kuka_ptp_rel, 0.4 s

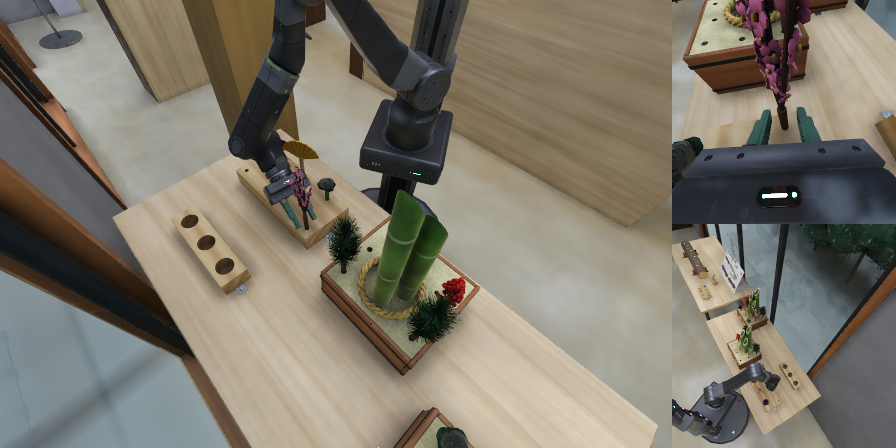R joints 44 55 89 60 67 40, 467 -190 97, 46 66 -59, 82 -57 0, 36. Torso joints 452. Camera 880 38 736, -55 -19 -82, -33 95 0

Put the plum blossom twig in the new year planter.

PTP_REL {A1 -0.44, A2 0.21, A3 0.09, A4 0.35, A5 -0.34, A6 -0.08}
GRIP(0.1)
